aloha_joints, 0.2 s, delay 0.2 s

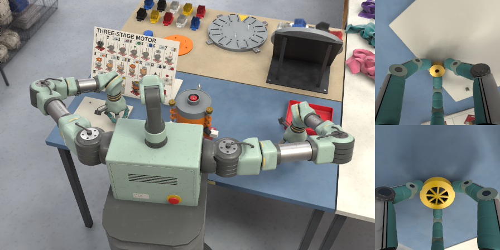R joints 90 80 -112 103 -118 81 -100, 382 -495 815, 0 0 -100, 18 -98 0, 52, tips 0 -35 145, 28 18 145, -30 17 145. L joints 83 50 -100 105 -126 92 107, 471 265 824, 0 0 -100, 23 97 0, 27, tips 0 22 146, 18 -10 146, -18 -10 146. Torso joints 342. Base. Camera -789 -188 2211, 67 8 -74, 11 -99 0
[1.451, 0.867, -1.742, 1.841, -2.196, 1.600, 1.866, 0.19, 0.000, 0.022, 0.146, 0.018, -0.010, 0.146, -0.018, -0.010, 0.146, 1.573, 1.401, -1.951, 1.801, -2.067, 1.416, -1.737, 0.37, 0.000, -0.035, 0.145, 0.028, 0.018, 0.145, -0.030, 0.017, 0.145, 0.342, 0.000, 0.000, 0.000]

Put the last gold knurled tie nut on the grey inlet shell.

[1.494, 0.864, -1.734, 1.858, -2.179, 1.643, 1.859, 0.04, 0.000, 0.010, 0.142, 0.003, -0.002, 0.139, -0.003, -0.002, 0.139, 1.573, 1.401, -1.951, 1.801, -2.067, 1.416, -1.737, 0.27, 0.001, -0.017, 0.140, 0.001, 0.003, 0.132, -0.005, 0.007, 0.135, 0.342, 0.000, 0.000, 0.000]
